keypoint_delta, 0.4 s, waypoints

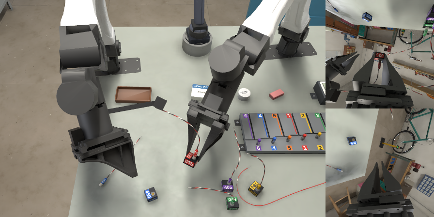R -63 539 264, 23 70 -67, 45 -69 -57, 11. L 66 570 319, -44 41 -80, 88 4 -47, 24. Camera 692, 0 79 61, 100 1 0

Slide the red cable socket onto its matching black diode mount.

R514542449405534549469536516 L507519517582561532592559493
